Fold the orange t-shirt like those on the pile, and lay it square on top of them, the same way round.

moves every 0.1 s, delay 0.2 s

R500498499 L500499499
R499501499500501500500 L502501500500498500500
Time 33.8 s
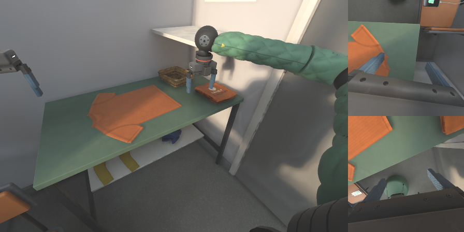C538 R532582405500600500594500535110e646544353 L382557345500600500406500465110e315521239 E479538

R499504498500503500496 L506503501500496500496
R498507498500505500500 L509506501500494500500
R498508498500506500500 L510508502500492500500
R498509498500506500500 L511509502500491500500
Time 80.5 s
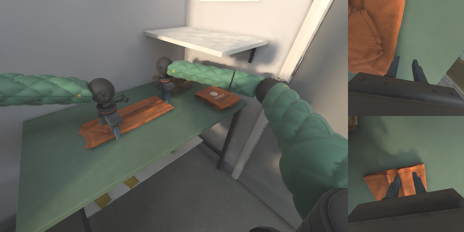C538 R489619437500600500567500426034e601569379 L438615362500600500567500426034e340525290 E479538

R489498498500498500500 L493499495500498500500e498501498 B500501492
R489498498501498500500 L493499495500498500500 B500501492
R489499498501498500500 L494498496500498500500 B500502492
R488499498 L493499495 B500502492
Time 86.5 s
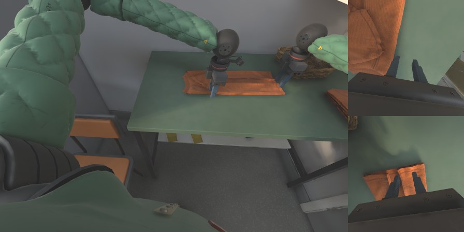C549 R619615403500600500507500400034e670566287 L534611375500600500508500400034e412521382 E520548

hold
hold
hold
hold
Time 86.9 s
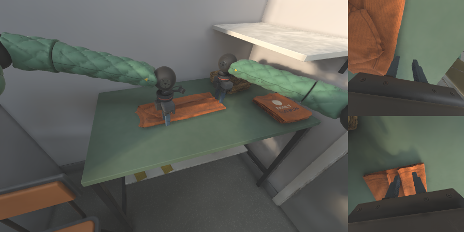C540 R565618427500600500536500407034e647569331 L491615376500600499536500407034e373525348 E503539

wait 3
R498498499 L498499499 B500499500
R495498499 L494499499 B500496500
R491498499 L491499499 B500492500
R490499500 L490498500 B500489500
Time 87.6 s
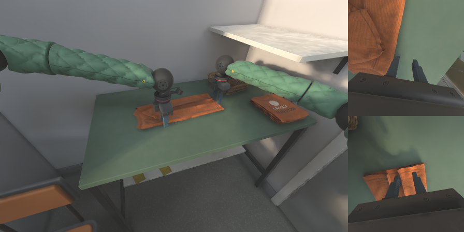C540 R563618428500600500536500407034e646569332 L489615376500600499537500407034e372525347 E503539

R489499500 L490498500 B500488500
R490499499 L490499499 B500489500
R490498499 L490499499 B500490500
R492498500 L492499499 B500493500
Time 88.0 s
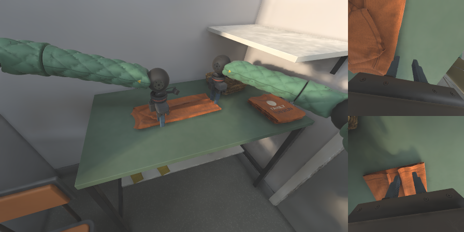C540 R559618428500600500536500407034e644569334 L485615377500600500537500407034e368525344 E503539

R495498500
R496498499 L497499499 B500499499
R493498500500499500500 L494498499500499500500 B500499497
R489498502 L491498498500498500500 B500499494
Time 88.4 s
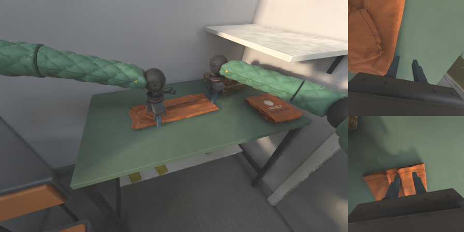C540 R556618428500600500536500407034e641569336 L482615377500600500537500407034e365526343 E503539

R484499503500498500500 L488499498500498500500 B500499490
R480499503500497500500 L484499498500498500500 B500499487
R475498504500497500500 L481499497500497500500e487502491 B500499485
R473498505501497500500 L479498496500496500500 B500498483
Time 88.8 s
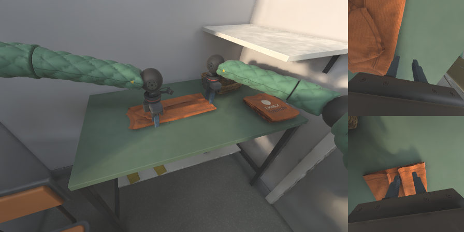C540 R551618429500600500538499408034e639569338 L479615376500600499539499408034e362526341 E503539

R469498505501496500500 L477498495500496500500 B500498481
R468498504500496500500 L476498494500496500500 B500498480
R464498504500496500500 L474498494500496500500 B500498478
R464499504500495500500 L473499494500496501500 B500498477
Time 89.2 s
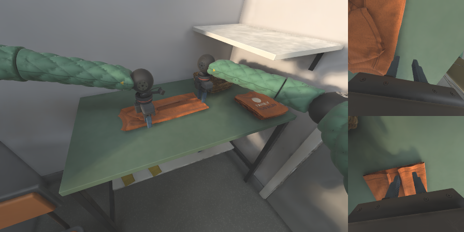C540 R540618432500600500543500410034e630569343 L470615375500600499543499410034e354527334 E503539

R465499503500495500500 L474499493500496501500e482504484 B500497478
R465498503500496500500 L474499492500495500500e482503482 B500497478
R466498502501496500500 L476498492500495500500 B500498479
R467499501501496500500 L476498492500496500500 B500498479
